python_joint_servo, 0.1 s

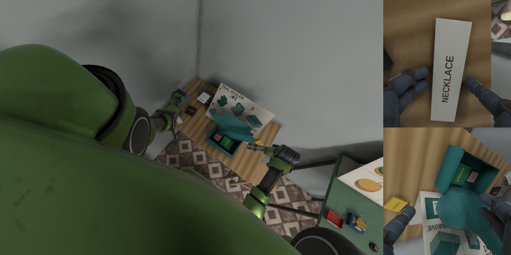R joints 6 -7 112 -5 -82 -108, 482 -195 192, 19 53 -83, -37 82 44, 96, tips 0 -58 145, 12 56 147, -12 56 147. L joints 24 26 40 -27 -96 -40, 475 445 17, 1 0 -100, -93 36 -1, 55, tips 0 36 145, 12 -36 147, -12 -36 147. Torso joints 791. Base. Camera 85 33 974, 35 22 -91, 53 -85 0
right.servo_j([0.104, -0.119, 1.953, -0.083, -1.425, -1.887])
right.gripper.move(0.096)
right.move_thumb(0.000, -0.058, 0.145)
right.move_index(0.012, 0.056, 0.147)
right.move_middle(-0.012, 0.056, 0.147)
left.servo_j([0.411, 0.460, 0.698, -0.469, -1.675, -0.707])
left.gripper.move(0.055)
left.move_thumb(0.000, 0.036, 0.145)
left.move_index(0.012, -0.036, 0.147)
left.move_middle(-0.012, -0.036, 0.147)
torso.move(0.791)
base.move(0.000, 0.000, 0.000)

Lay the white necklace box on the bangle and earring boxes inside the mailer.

right.gripper.move(0.097)
left.servo_j([0.411, 0.461, 0.697, -0.468, -1.674, -0.706])
left.gripper.move(0.053)
left.move_thumb(0.000, 0.033, 0.145)
left.move_index(0.012, -0.032, 0.147)
left.move_middle(-0.012, -0.032, 0.147)
